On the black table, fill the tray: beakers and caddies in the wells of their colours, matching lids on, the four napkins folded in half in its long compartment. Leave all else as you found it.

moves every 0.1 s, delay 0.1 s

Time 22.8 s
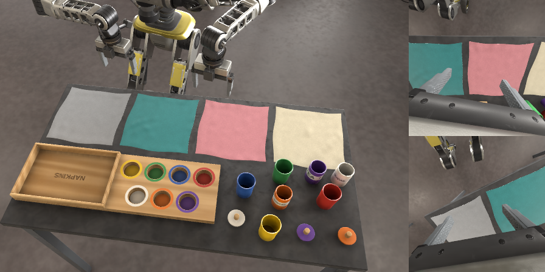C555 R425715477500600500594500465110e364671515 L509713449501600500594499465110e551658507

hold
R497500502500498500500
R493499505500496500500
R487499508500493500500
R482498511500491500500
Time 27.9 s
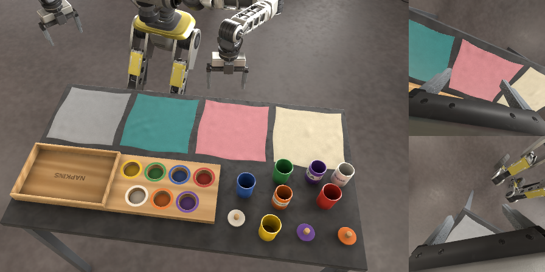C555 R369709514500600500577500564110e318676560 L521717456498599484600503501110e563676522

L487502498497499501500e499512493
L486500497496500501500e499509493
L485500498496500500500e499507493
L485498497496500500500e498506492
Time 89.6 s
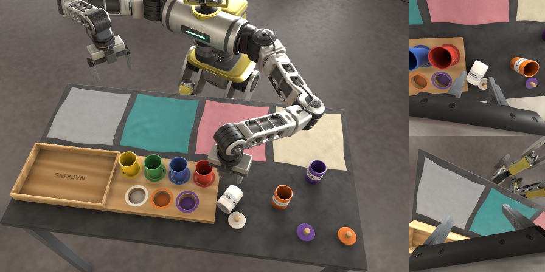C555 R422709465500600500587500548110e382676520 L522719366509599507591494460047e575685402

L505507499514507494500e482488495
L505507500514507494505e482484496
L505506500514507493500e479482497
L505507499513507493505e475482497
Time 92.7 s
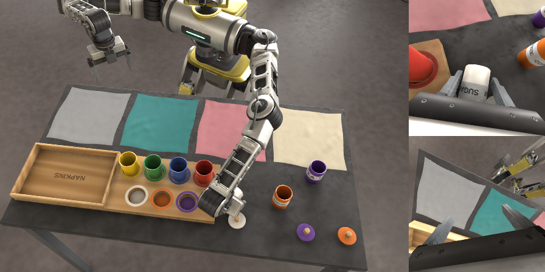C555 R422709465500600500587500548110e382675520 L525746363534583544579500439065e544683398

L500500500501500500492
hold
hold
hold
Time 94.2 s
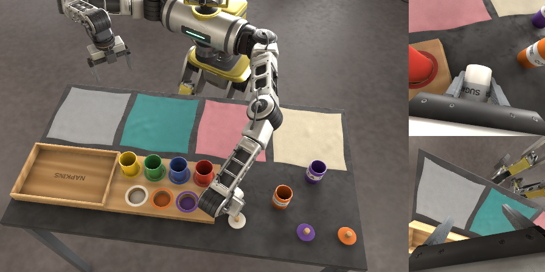C555 R422709465500600500587500548110e382675520 L525746363534583544579500439051e544683398

hold
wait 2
L501492500
L502484501
L503478502
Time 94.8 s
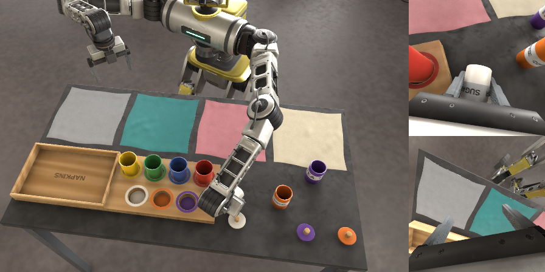C555 R422709464500600500587500548110e382675520 L526743363534583544579500439051e545682398

L504476503e510482502
L505481503497499501500
L504489503494498503500
L503496501491497505500
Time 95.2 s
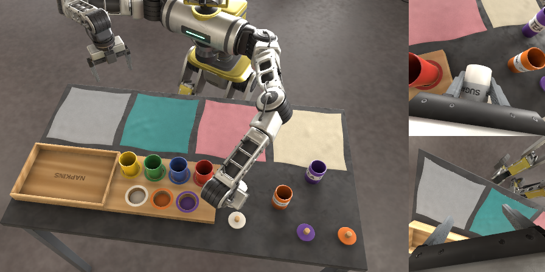C555 R422709465500600500587500548110e382675520 L528735364532586541580499440051e553674398

L502499500488497506500
L501500500487497506500
L501500500487497506500
L501500500487496506500
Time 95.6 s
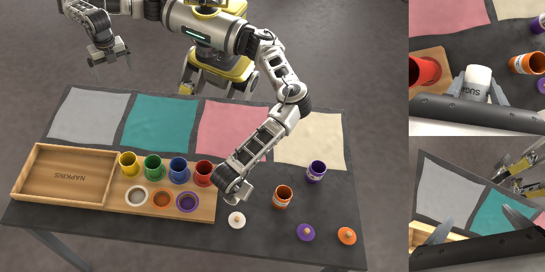C555 R422709465500600500587500548110e382675520 L528735364524593527582496443051e563671400

L501500500488497506500
L502501500488497506500
L502502500487497506500
L502501500487497506500e524497511
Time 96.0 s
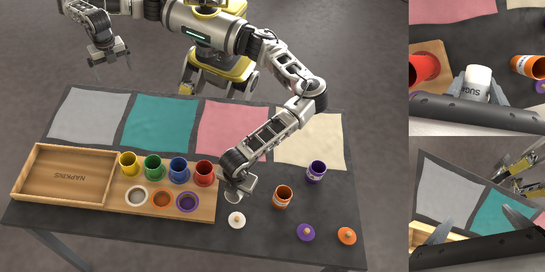C555 R422709465500600500587500548110e382675520 L529735364514599510586493449051e575669403

L502501501488497506500
L502500501488497506500
L503501500487497506500
L503500500487497506500
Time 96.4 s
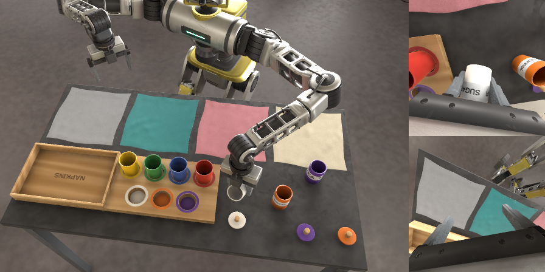C555 R422709465500600500587500548110e382675520 L530736365505600491588492454051e585669408

L502500501488497505500
L502500501488497505500
L502500501487497506500
L503500500487497506500
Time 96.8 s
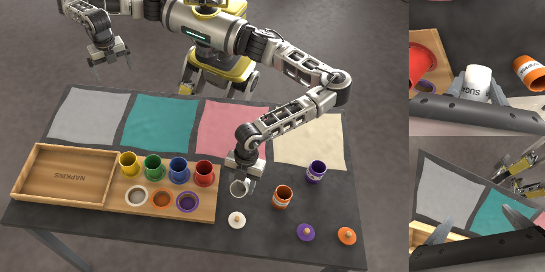C555 R422709465500600500587500548110e382675520 L531736365497596473591491460051e594672413

L503500500487497506500
L503500501487496506500
L503499501487496506500
L503499501488497506500
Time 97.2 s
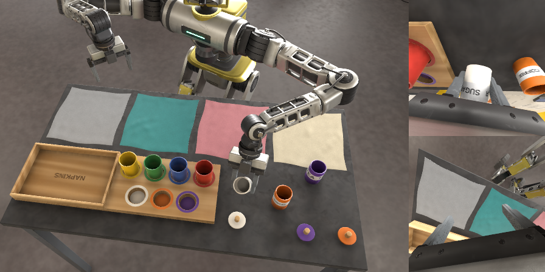C555 R422709465500600500587500548110e382675520 L532736365490587452594493467051e603679420

L503499501488497505500
L503499501487497505500
L502499501487497506500
L503500501487497506500
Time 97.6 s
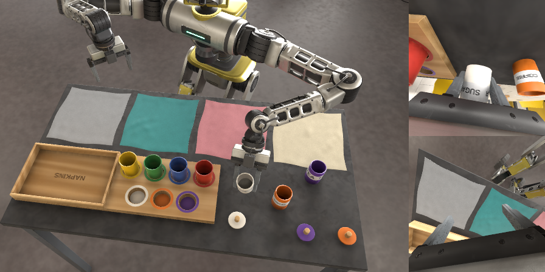C555 R422709465500600500587500548110e382675520 L533735365486577438596495472051e607682424

L502500500487497506500
L502499500488497505500
L502500500489498505500
L502502501491498504500
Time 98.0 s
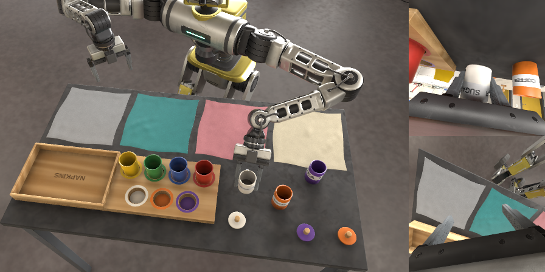C555 R422709465500600500587500548110e382675520 L534735366483563424597499477051e610685428

L502504502494499503500
L502510502
L501514501
L500514501
